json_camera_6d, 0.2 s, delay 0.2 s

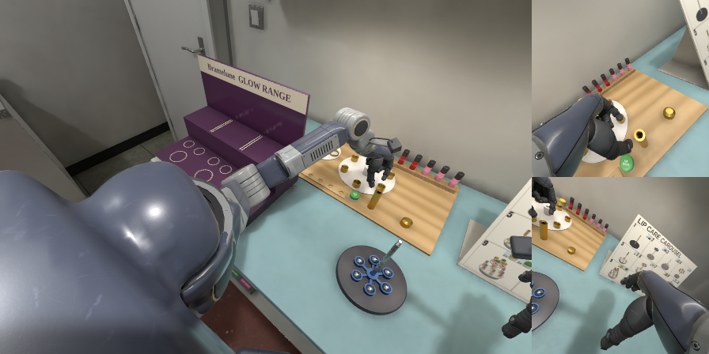R 419 207 372, 0 70 71, 77 -45 44, 96, tips 15 -12 123, 21 106 124, 4 106 125, -13 107 122, -28 104 102. L 343 9 693, 15 85 51, -85 37 -37, 24, tips 16 -19 125, 15 -73 125, 6 -43 74, -10 -40 66, -22 -39 59. Base. Head 51 46. Camera 606, 0 -70 -72
{"right": {"position": [0.419, 0.207, 0.372], "rotation": [-0.634, -0.552, 0.541, 0.773, -0.454, 0.443], "gripper": 0.096, "thumb": [0.015, -0.012, 0.123], "index": [0.021, 0.106, 0.124], "middle": [0.004, 0.106, 0.125], "ring": [-0.013, 0.107, 0.122], "little": [-0.028, 0.104, 0.102]}, "left": {"position": [0.343, 0.009, 0.693], "rotation": [0.499, 0.382, -0.778, -0.854, 0.367, -0.368], "gripper": 0.024, "thumb": [0.016, -0.019, 0.125], "index": [0.015, -0.073, 0.125], "middle": [0.006, -0.043, 0.074], "ring": [-0.010, -0.040, 0.066], "little": [-0.022, -0.039, 0.059]}, "base": [0.000, 0.000, 0.000], "head": [0.883, 0.797]}

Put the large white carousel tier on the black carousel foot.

{"right": {"position": [0.419, 0.207, 0.372], "rotation": [-0.634, -0.552, 0.541, 0.773, -0.455, 0.443], "gripper": 0.096, "thumb": [0.015, -0.012, 0.123], "index": [0.021, 0.106, 0.124], "middle": [0.004, 0.106, 0.125], "ring": [-0.013, 0.107, 0.122], "little": [-0.028, 0.104, 0.102]}, "left": {"position": [0.361, -0.058, 0.766], "rotation": [0.770, 0.165, -0.617, -0.580, 0.585, -0.567], "gripper": 0.023, "thumb": [0.015, -0.020, 0.124], "index": [0.015, -0.073, 0.125], "middle": [0.006, -0.044, 0.074], "ring": [-0.010, -0.041, 0.065], "little": [-0.021, -0.039, 0.060]}, "base": [0.000, 0.000, 0.000], "head": [0.883, 0.796]}
